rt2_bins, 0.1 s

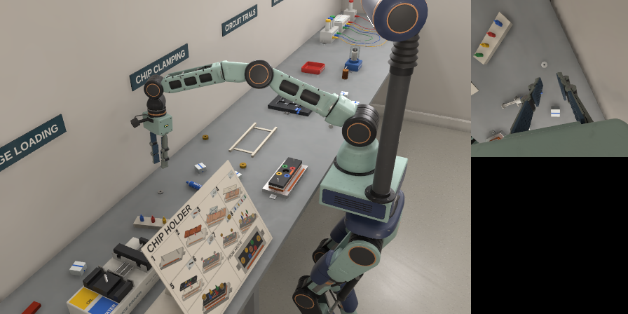R 684 224 126, 2 9 -100, 97 -26 0, 38. Base. Camera -231 1272 1011, 42 -73 -55, -88 -47 -4

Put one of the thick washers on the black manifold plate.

0 128 128 128 128 128 128 185 128 135 128
